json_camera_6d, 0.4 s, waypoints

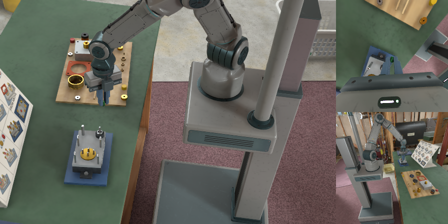R -213 -37 1712, -8 73 68, 87 -29 40, 10. Base. Camera 1286, 8 -73 -68
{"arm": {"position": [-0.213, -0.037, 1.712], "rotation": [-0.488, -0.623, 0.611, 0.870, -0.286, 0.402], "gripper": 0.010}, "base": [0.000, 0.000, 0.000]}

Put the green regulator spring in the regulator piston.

{"arm": {"position": [-0.217, 0.012, 1.656], "rotation": [-0.502, -0.615, 0.608, 0.861, -0.292, 0.416], "gripper": 0.008}, "base": [0.000, 0.000, 0.000]}
